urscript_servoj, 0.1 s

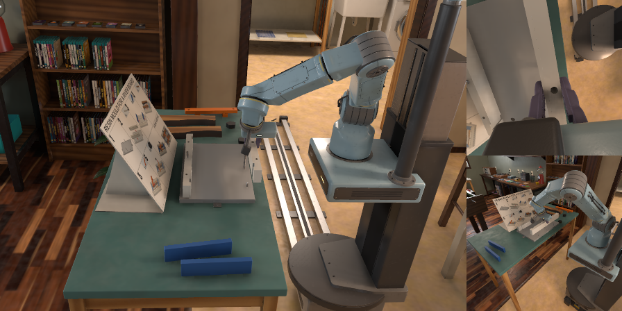R joints -75 47 -66 114 7 62 72, 451 154 922, 0 -40 -92, -100 0 1, 23. Torso joints 478. Base. Camera 598 1338 1555, -7 -87 -49, -100 6 5
servoj([-1.3137, 0.8189, -1.1526, 1.9859, 0.1291, 1.0872, 1.2586])
rq_move(175)
set_torso([0.478])
set_base([0.000, 0.000, 0.0000])

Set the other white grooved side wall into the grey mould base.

servoj([-1.3011, 0.8189, -1.1506, 1.9850, 0.1294, 1.0823, 1.2510])
rq_move(216)
